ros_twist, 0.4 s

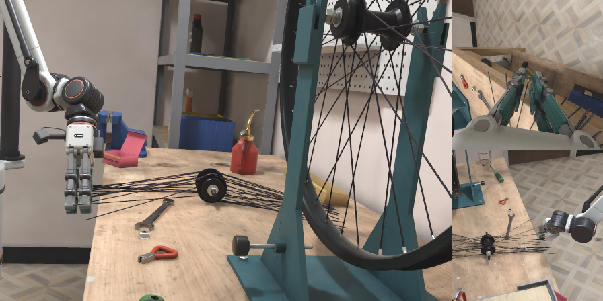R 563 -27 -4, 45 -39 -80, -52 61 -59, 16. Camera 1303 -672 275, -52 84 -15, 84 54 10

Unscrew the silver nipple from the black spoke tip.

twist: {linear: {x: 0.003, y: -0.001, z: -0.001}, angular: {x: 0.57, y: 0.67, z: 0.18}}
gripper: {position: 0.013}
